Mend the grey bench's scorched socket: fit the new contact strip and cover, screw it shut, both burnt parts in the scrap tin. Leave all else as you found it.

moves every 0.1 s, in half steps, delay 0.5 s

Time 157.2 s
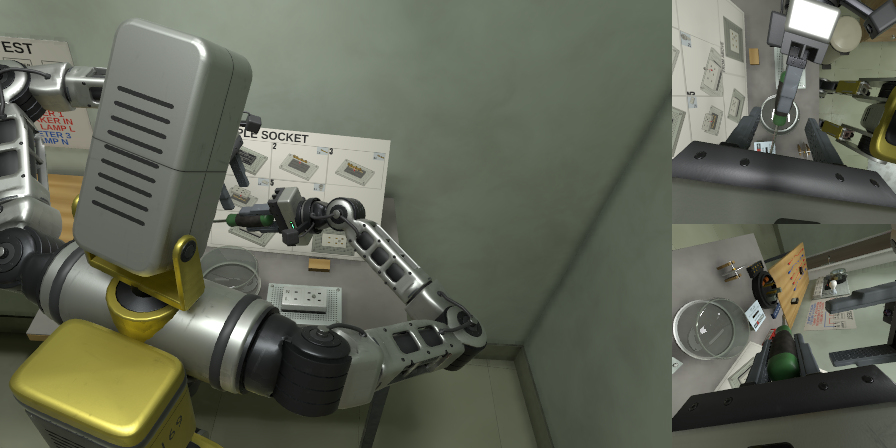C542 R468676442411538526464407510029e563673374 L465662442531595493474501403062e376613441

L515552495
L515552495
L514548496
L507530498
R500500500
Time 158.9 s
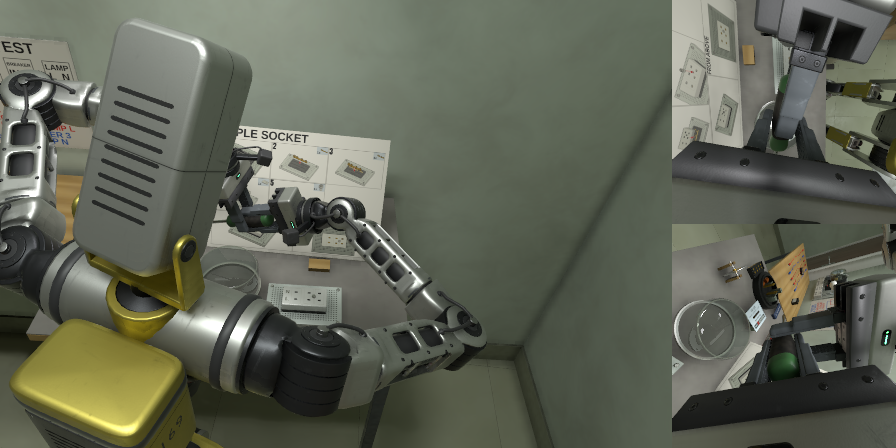C542 R468676441411538526464407510029e563673374 L469679441531595493474502404032e381619445

hold
hold
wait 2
R524490491
R549478484
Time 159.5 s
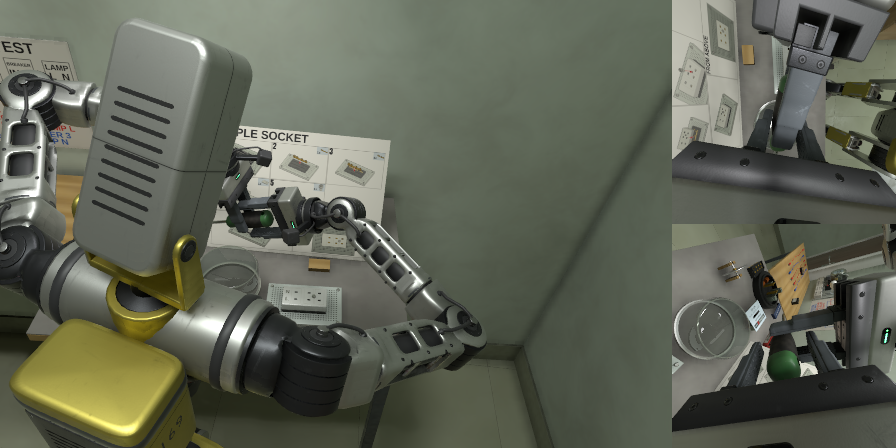C542 R468676442411538526463407510060e563673375 L469679441531595493474501404032e381619445

R569472478
R578470478
R583470475
R586472472
R591476468
R598478467
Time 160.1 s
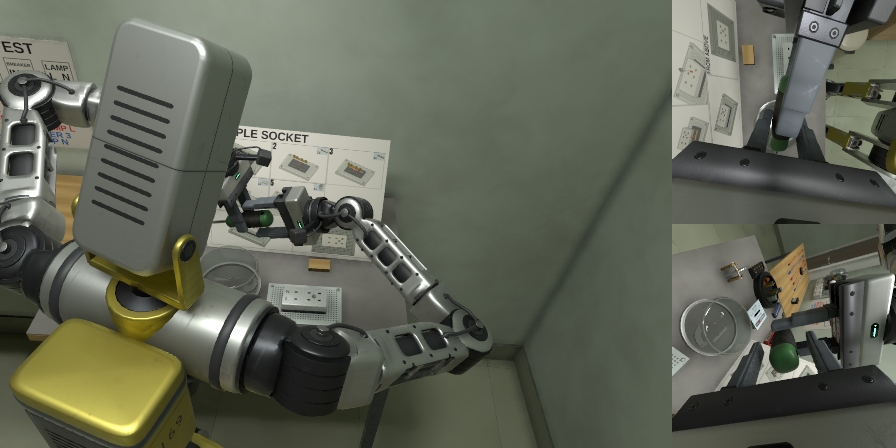C542 R473674440411538526464407510060e565672371 L469679441531595493474501404032e381619445

R601480466
R601480466499498502500
R601482466
R597482468
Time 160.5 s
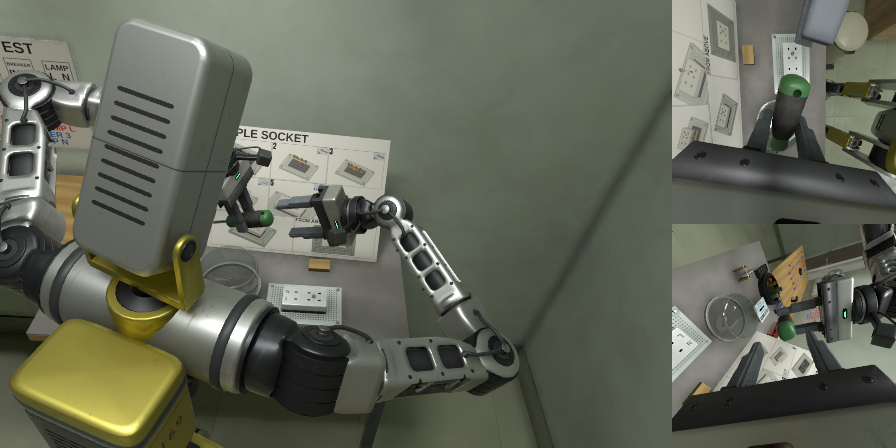C542 R488668435411538526463407510060e572668359 L469679441531595493474501404032e381619445

R586484472
R568488477
R537494488
hold
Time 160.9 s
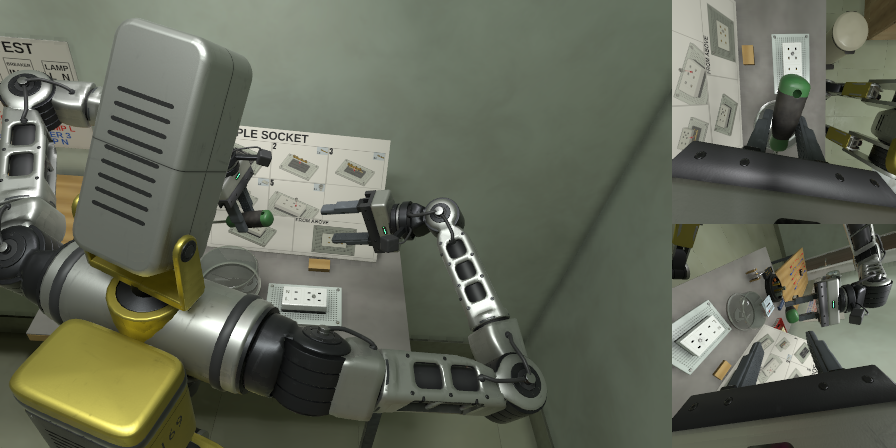C542 R512663427411538526464407510060e576663346 L469679441531595493474501404032e381619445

R500500500
hold
B500500499
B500500492
